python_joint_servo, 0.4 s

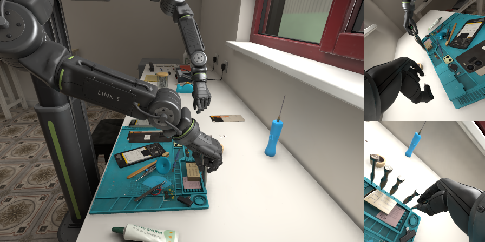R joints -11 37 -5 81 43 -31 -5, 417 -401 840, 2 4 -100, 100 0 2, 2, tips 13 30 104, 20 41 105, 6 47 106, -8 34 53, -18 33 48. L joints 66 0 -135 58 156 -13 -77, 434 -70 845, -6 0 -100, -13 99 1, 14, tips 14 -21 91, 14 -59 92, 5 -37 63, -8 -33 55, -18 -33 50. Torso joints 928. Base. Camera 324 -808 1180, 6 89 -45, 100 -6 2
right.servo_j([-0.196, 0.646, -0.080, 1.418, 0.753, -0.535, -0.079])
right.gripper.move(0.002)
right.move_thumb(0.013, 0.030, 0.104)
right.move_index(0.020, 0.041, 0.105)
right.move_middle(0.006, 0.047, 0.106)
right.move_ring(-0.008, 0.034, 0.053)
right.move_little(-0.018, 0.033, 0.048)
left.servo_j([1.154, 0.007, -2.351, 1.009, 2.731, -0.221, -1.335])
left.gripper.move(0.014)
left.move_thumb(0.014, -0.021, 0.091)
left.move_index(0.014, -0.059, 0.092)
left.move_middle(0.005, -0.037, 0.063)
left.move_ring(-0.008, -0.033, 0.055)
left.move_little(-0.018, -0.033, 0.050)
torso.move(0.928)
base.move(0.000, 0.000, 0.000)

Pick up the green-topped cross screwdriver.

right.servo_j([-0.219, 0.658, -0.055, 1.475, 0.735, -0.570, -0.047])
right.gripper.move(0.000)
right.move_thumb(0.013, 0.033, 0.104)
right.move_index(0.019, 0.040, 0.105)
right.move_middle(0.005, 0.044, 0.104)
right.move_ring(-0.008, 0.035, 0.052)
right.move_little(-0.018, 0.033, 0.047)
left.servo_j([1.154, 0.008, -2.351, 1.011, 2.730, -0.220, -1.336])
left.move_thumb(0.014, -0.020, 0.091)
left.move_index(0.014, -0.058, 0.092)
left.move_little(-0.018, -0.032, 0.050)
